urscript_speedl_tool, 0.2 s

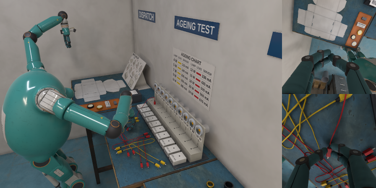R -114 790 1073, -1 100 -4, 99 0 -13, 6, tips 0 -12 145, 12 12 146, -12 11 146. L -617 356 1641, 0 100 0, 54 0 -84, 0, tips 0 6 145, 12 -3 146, -12 -3 146. Base. Camera 824, -2 45 89, 100 3 0

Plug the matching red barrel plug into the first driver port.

speedl(in_tool([0.043, 0.017, -0.067, -0.02, 0.00, -0.85]), a=5) # right
rq_move(255) # right
set_thumb([0.000, 0.000, 0.000]) # right
set_index([0.000, 0.000, 0.000]) # right
set_middle([0.000, 0.000, 0.000]) # right
speedl(in_tool([0.000, 0.000, 0.000, 0.00, 0.00, 0.00]), a=5) # left
rq_move(254) # left
set_thumb([0.000, 0.000, 0.000]) # left
set_index([0.000, 0.000, 0.000]) # left
set_middle([0.000, 0.000, 0.000]) # left
set_base([0.000, 0.000, 0.00])
